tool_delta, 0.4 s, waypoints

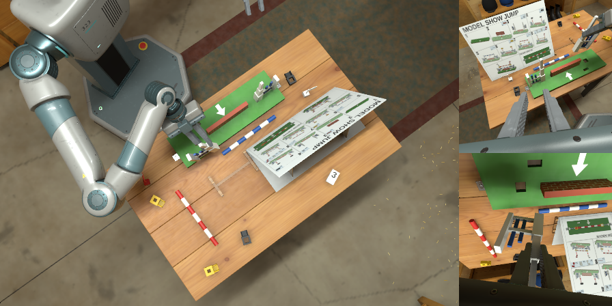R -71 1296 216, 46 78 -42, 84 -24 48, 16. L 82 1139 611, 20 77 -61, -95 0 -32, 31. Base. Camera 2292, 0 99 14, 100 -1 0

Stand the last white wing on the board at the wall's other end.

R557478478515503474485 L500500500 B500500500
